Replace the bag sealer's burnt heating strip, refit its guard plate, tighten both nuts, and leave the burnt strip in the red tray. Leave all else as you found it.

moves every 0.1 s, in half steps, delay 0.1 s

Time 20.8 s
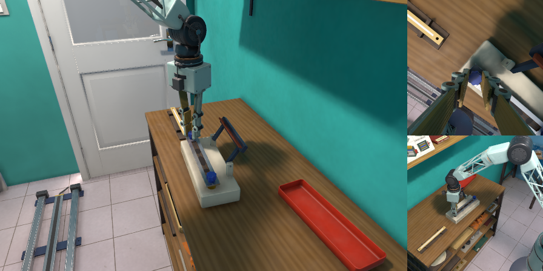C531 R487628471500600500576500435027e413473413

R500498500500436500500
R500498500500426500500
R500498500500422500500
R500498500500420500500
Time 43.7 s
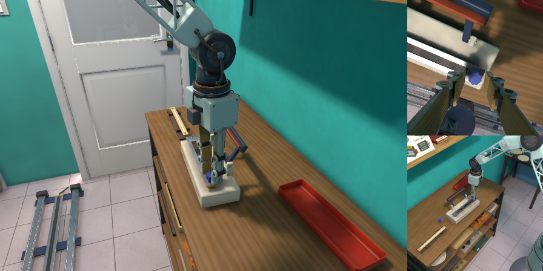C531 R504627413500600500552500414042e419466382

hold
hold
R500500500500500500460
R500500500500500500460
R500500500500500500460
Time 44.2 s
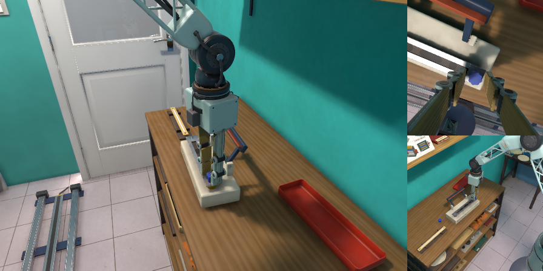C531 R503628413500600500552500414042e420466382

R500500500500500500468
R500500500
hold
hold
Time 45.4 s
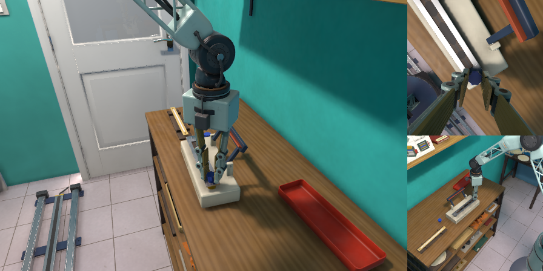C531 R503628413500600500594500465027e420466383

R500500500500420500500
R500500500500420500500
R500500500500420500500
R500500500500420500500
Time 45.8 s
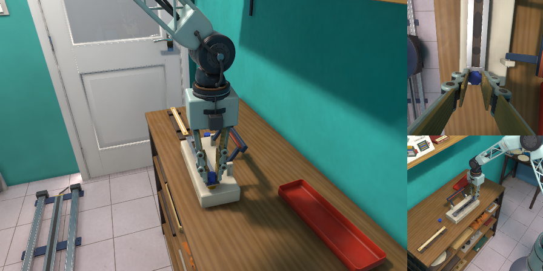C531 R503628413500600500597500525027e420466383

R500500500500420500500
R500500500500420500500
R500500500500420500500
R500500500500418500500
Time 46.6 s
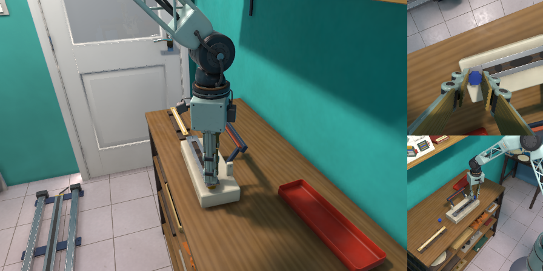C531 R503628413500600500509500600027e420466383

R500500500500420500500
R500500500500420500500
R500500500500420500500
R500500500500420500500
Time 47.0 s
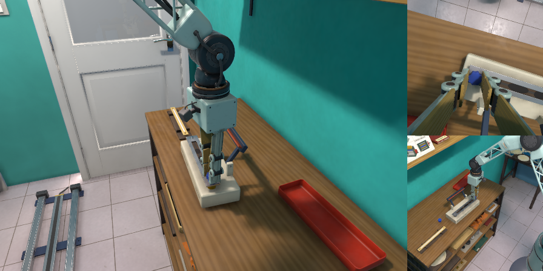C531 R503628413500600500451500587027e419466383

R500500500500420500500
R500500500500420500500
R500500500500420500500
R500500500500420500500
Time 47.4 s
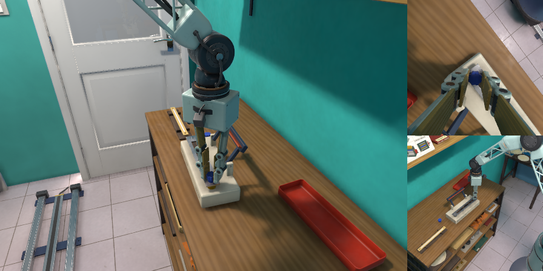C531 R503628413500600500410500543027e419466383

R500500500500420500500
R500500500500420500500
R500500500500420500500
R500500500500420500500
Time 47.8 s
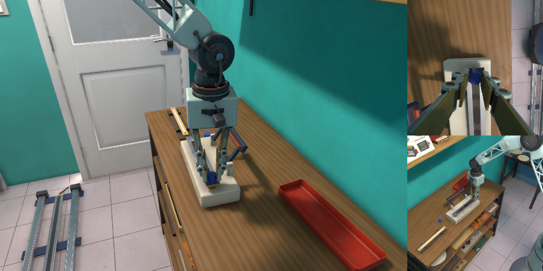C531 R503628413500600500401500483027e419466382

R500500500500420500500
R500500500500420500500
R500500500500420500500
R500500500500420500500
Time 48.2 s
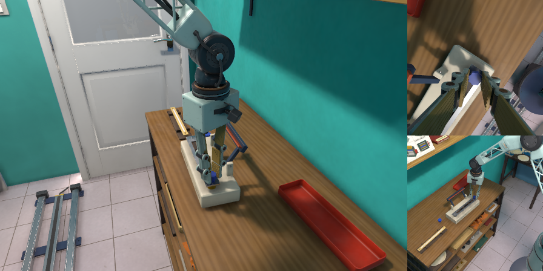C531 R503628413500600500429500430027e419466382

R500500500500420500500
R500500500500420500500
R500500500500424500500
R500500500500432500500
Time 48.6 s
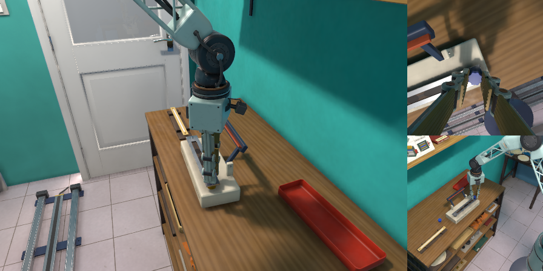C531 R503628413500600500482500402027e419466382

R500500500500456500500
hold
hold
hold
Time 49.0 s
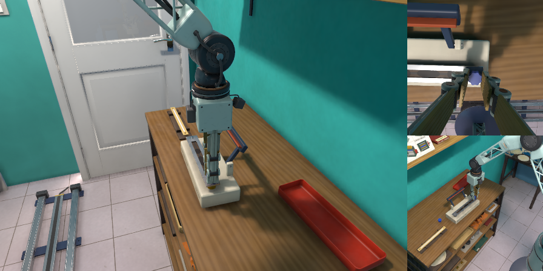C531 R503628413500600500516500401027e419466382

R500500500500500500511
hold
hold
hold
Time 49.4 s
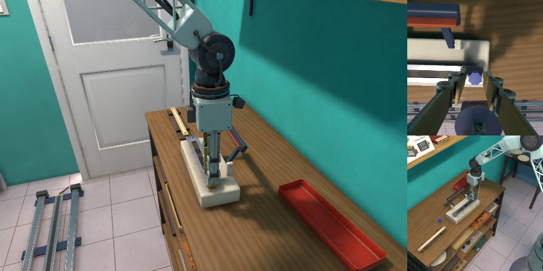C531 R503628413500600500516500401038e419466382

R500500500500514500500
R500500500500542500500
R500500500500564500500
R500500500500576500500
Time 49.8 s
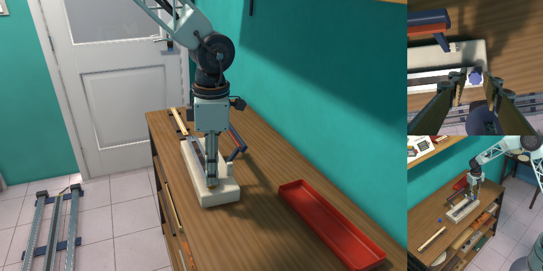C531 R503628413500600500495500400038e419466382

R500500500500580500500
R500500500500580500500
R500500500500580500500
R500500500500580500500
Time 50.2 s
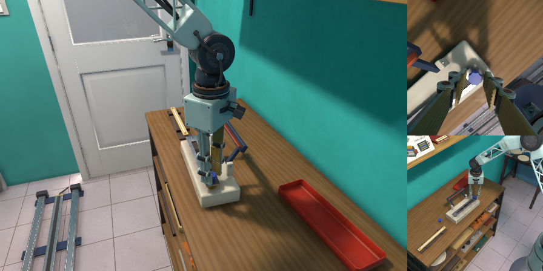C531 R503628413500600500439500421038e419466382

R500500500500580500500
R500500500500580500500
R500500500500580500500
R500500500500580500500
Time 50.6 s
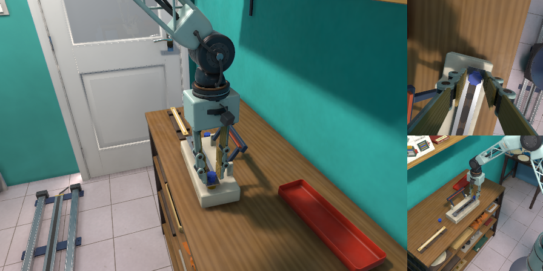C531 R503628413500600500405500470038e419466382

R500500500500580500500
R500500500500580500500
R500500500500578500500
R500500500500580500500
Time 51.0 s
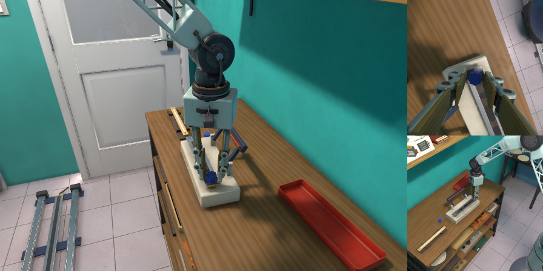C531 R503628413500600500405500530038e419466382

R500500500500580500500
R500500500500580500500
R500500500500580500500
R500500500500580500500
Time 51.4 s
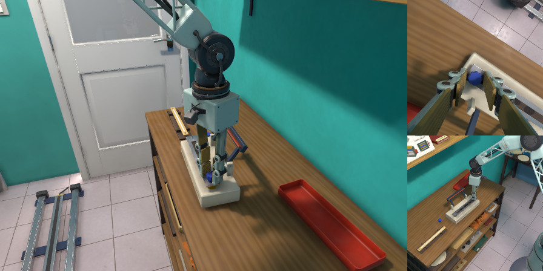C531 R503628413500600500439500579038e419466382

R500500500500580500500
R500500500500580500500
R500500500500580500500
R500500500500580500500
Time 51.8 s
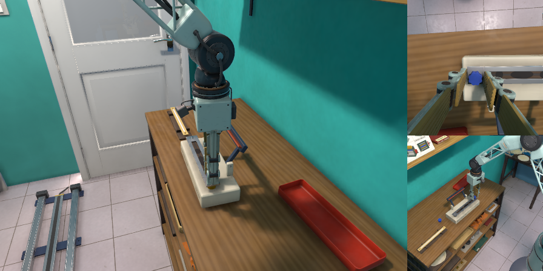C531 R503628413500600500496500600038e419466383

R500500500500580500500
R500500500502580500500
R500500500502580500500
R500500500500580500500
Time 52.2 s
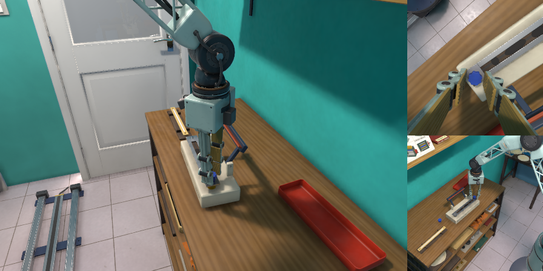C531 R503628413500600500554500584038e419466382

R500500500500580500500
R500500500500580500500
R500500500500580500500
R500500502500580500500
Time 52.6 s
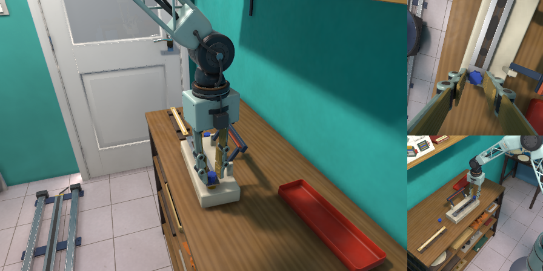C531 R503628413500600500593500538038e419466382

R500500500500580500500
R500500500500580500500
R500500500500578500500
R500500500500580500500
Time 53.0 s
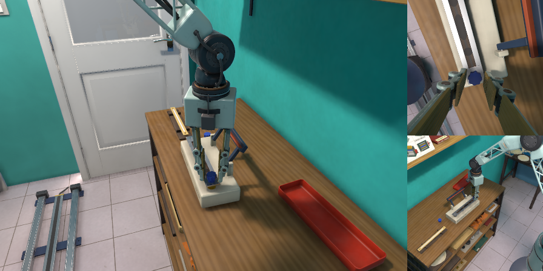C531 R503628413500600500598500478038e419466383

R500500500500580500500
R500500500500578500500
R500500500500574500500
R500500500500560500500
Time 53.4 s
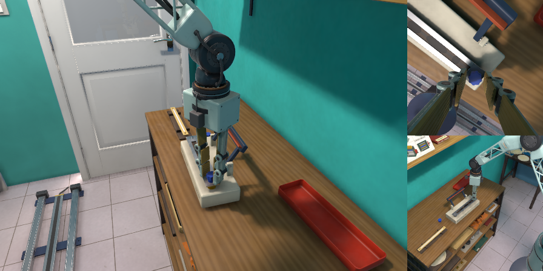C531 R503628413500600500568500427038e419466383

R500500500500532500500
hold
hold
R500500500500498500462
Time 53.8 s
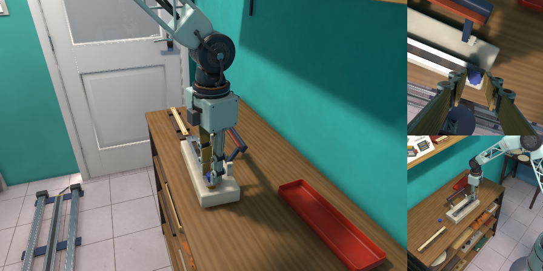C531 R503628413500600500551500414038e419466383

hold
hold
hold
hold
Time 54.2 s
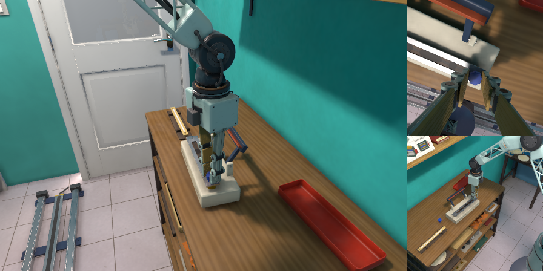C531 R503628413500600500552500414028e419466383

hold
hold
hold
R500500500500490500500
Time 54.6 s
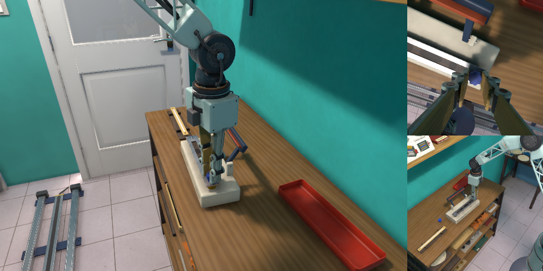C531 R503628413500600500552500414027e419466383

R500500500500462500500
R500500500500438500500
R500500500500424500500
R500500500500420500500
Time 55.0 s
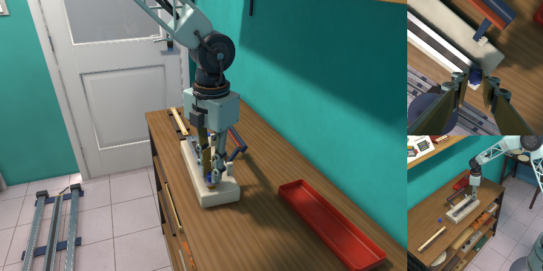C531 R503628413500600500577500436027e419466383

R500500500500420500500
R500500500500422500500
R500500500500420500500
R500500500500420500500
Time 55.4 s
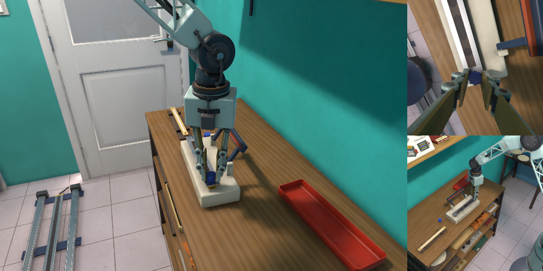C531 R503628413500600500600500492027e419466383

R500500500500420500500
R500500500500420500500
R500500500500420500500
R500500500500420500500
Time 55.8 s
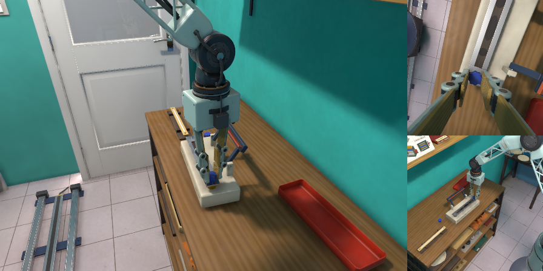C531 R503628413500600500586500551027e419466383

R500500500500420500500
R500500500500420500500
R500500500500420500500
R500500500500420500500
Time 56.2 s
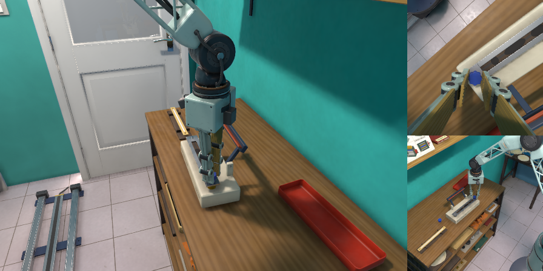C531 R503627413500600500542500591027e419466383

R500500500500420500500
R500500500500420500500
R500500500502420500500
R500500500502420500500
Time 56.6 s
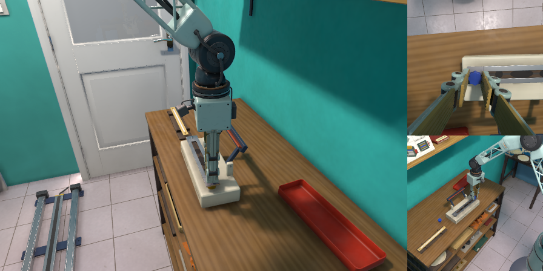C531 R503627413500600500482500598027e419466383

R500500500500420500500
R500500500500420500500
R500500500500420500500
R500500500500420500500
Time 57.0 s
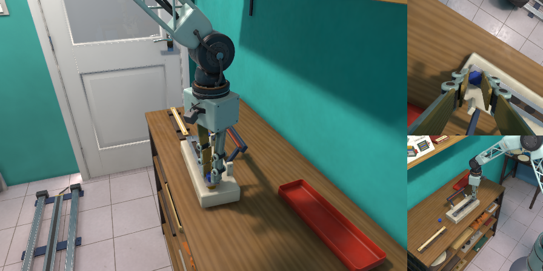C531 R503627413500600500429500570027e419466383

R500500500500420500500
R500500500500420500500
R500500500500420500500
R500500500500420500500
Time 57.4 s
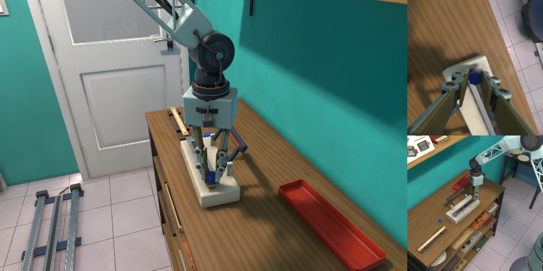C531 R503627413500600500401500517027e419466382

R500500500500420500500
R500500500500420500500
R500500500500420500500
R500500500500420500500
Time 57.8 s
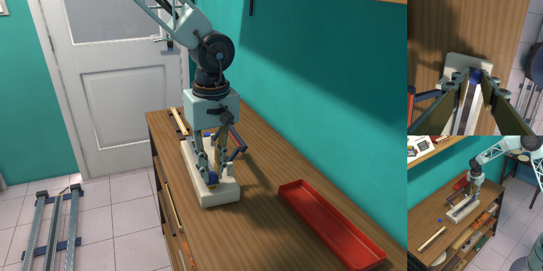C531 R503627413500600500410500457027e419466382

R500500500500420500500
R500500500500420500500
R500500500500420500500
R500500500500420500500
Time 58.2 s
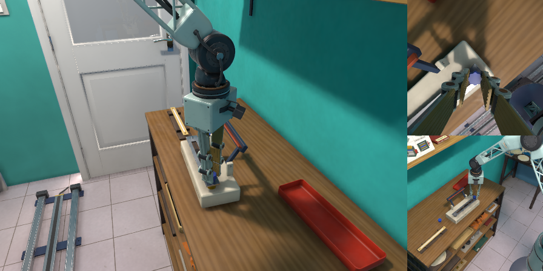C531 R503627413500600500450500413027e419466382

R500500500500420500500
R500500500500424500500
R500500500500438500500
R500500500500466500500
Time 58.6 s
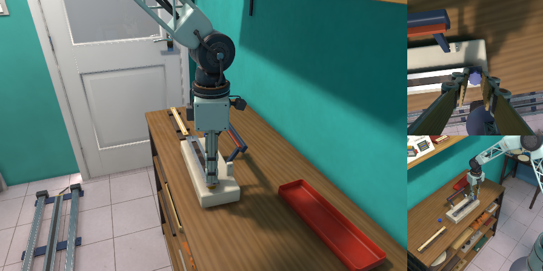C531 R503627413500600500506500400027e419466382

hold
hold
R500500500500500500511
hold
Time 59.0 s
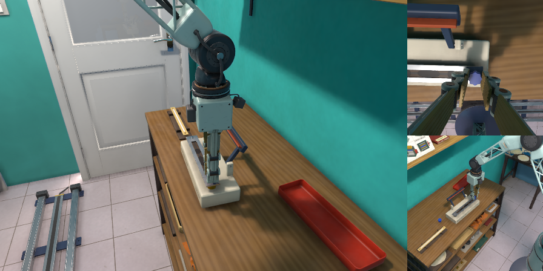C531 R503627413500600500516500401027e419466382

hold
hold
hold
R500500500500522500500
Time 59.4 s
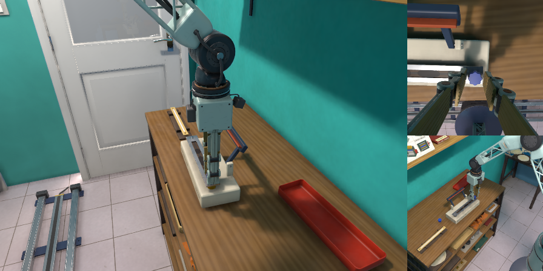C531 R503627413500600500516500401038e419466382

R500500500500550500500
R500500500500570500500
R500500500500578500500
R500500500500580500500
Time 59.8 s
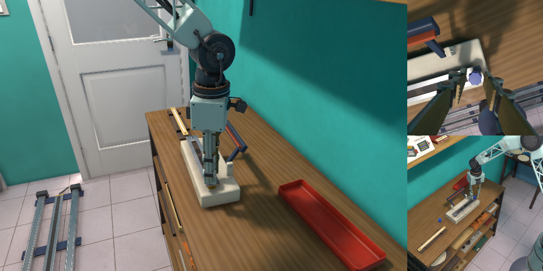C531 R503627413500600500476500403038e419466382

R500500500500580500500
R500500500500580500500
R500500500500580500500
R500500500500580500500
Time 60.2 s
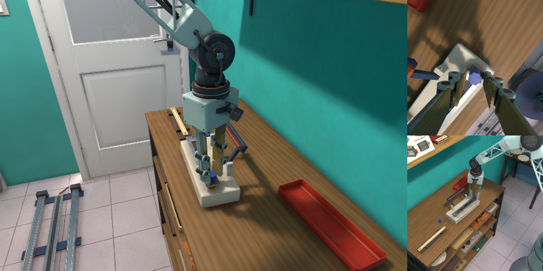C531 R503627413500600500425500434038e419466382

R500500500500580500500
R500500500500580500500
R500500500500580500500
R500500500500580500500
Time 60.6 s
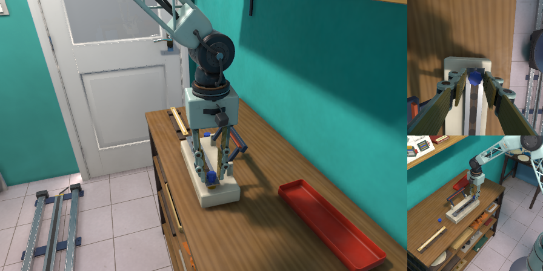C531 R503627413500600500401500490038e419466382

R500500500500578500500
R500500500500578500500
R500500500500580500500
R500500500500580500500
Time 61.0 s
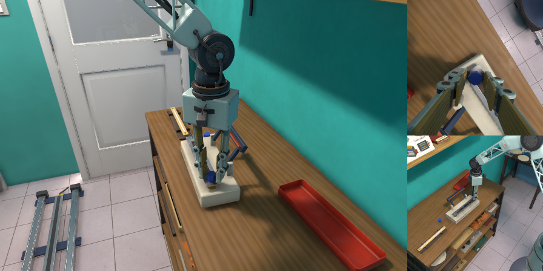C531 R503627413500600500412500548038e419466382

R500500500500580500500
R500502500500580500500
R500502500500580500500
R500500500500580500500
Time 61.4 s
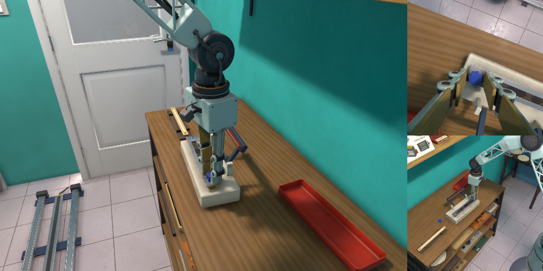C531 R503628413500600500456500590038e419466382

R500498500500580500500
R500500500500580500500
R500500500502580500500
R500500500502580500500
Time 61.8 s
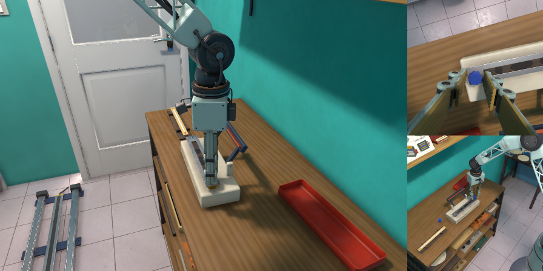C531 R503627413500600500516500599038e419466383

R500500500500578500500
R500500500500578500500
R500500500500580500500
R500500500500580500500
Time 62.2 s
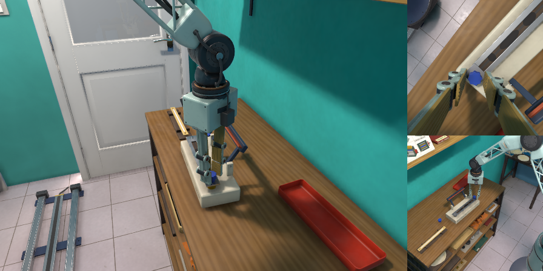C531 R503627413500600500569500572038e419466382

R500502502500580500500
R500500500500580500500
R500500500500580500500
R500500500500580500500
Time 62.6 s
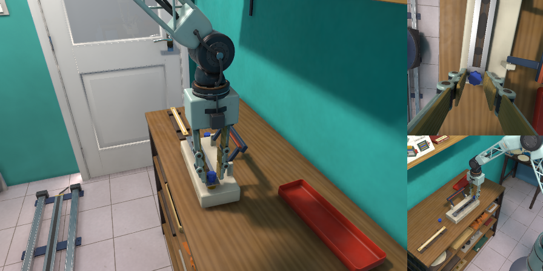C531 R503627413500600500598500519038e419466383

R500500500502580500500
R500500500502580500500
R500500498500580500500
R500500500500580500500
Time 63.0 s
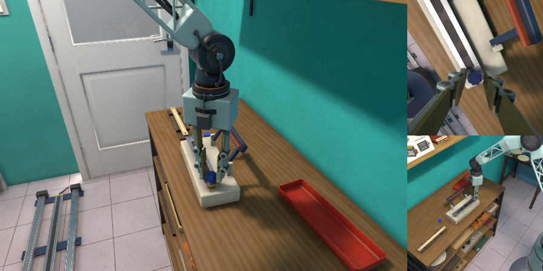C531 R503627413500600500591500459038e419466382

R500500500500576500500
R500500500500572500500
R500500500500552500500
R500500500500524500500
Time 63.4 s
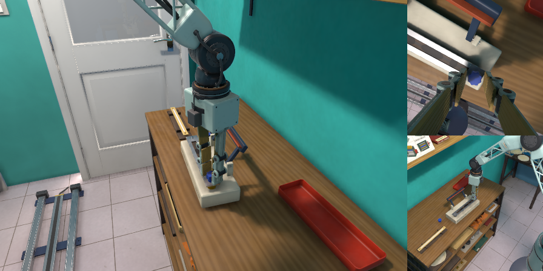C531 R503627413500600500556500417038e419466382

hold
R500500500500498500462
R500500500500498500500
hold
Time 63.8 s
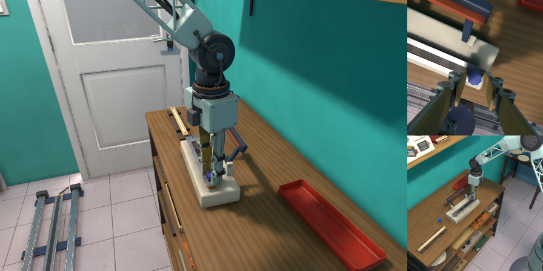C531 R503627413500600500552500414038e419466382

hold
R500500500
hold
hold
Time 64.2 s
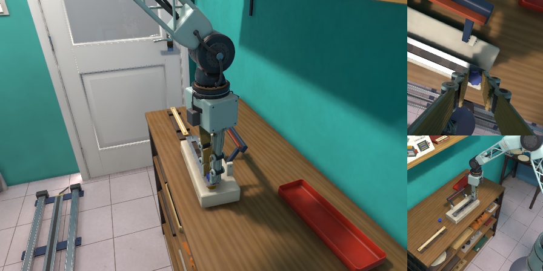C531 R503628413500600500552500414027e419466382

hold
R500500500500472500500
R500498500500442500500
R500498500500428500500
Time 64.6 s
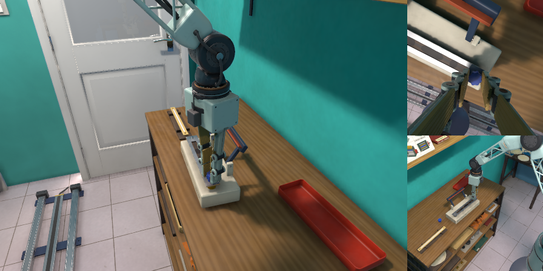C531 R503628413500600500564500423027e419466382

R500498500500422500500
R500498500500420500500
R500498500500420500500
R500498500500420500500
